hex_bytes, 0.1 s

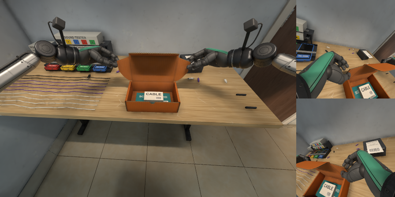R 169 239 437, -87 50 0, 0 2 100, 13, tips 15 33 124, 21 61 125, 4 61 126, -13 61 122, -27 64 109. L -138 237 451, 87 50 -5, -6 0 -100, 15, tips 15 -32 124, 21 -62 125, 4 -61 125, -13 -61 122, -27 -62 110. Base. Head 0 31. Camera 1196, 0 71 71, 100 0 0

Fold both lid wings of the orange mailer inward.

80C80080C800800800F2D80180E8008007F18008007F18008007EC8008007F480081A7FF836800800800E9D8008008008008128008008148028008108007FF814800800800800800800
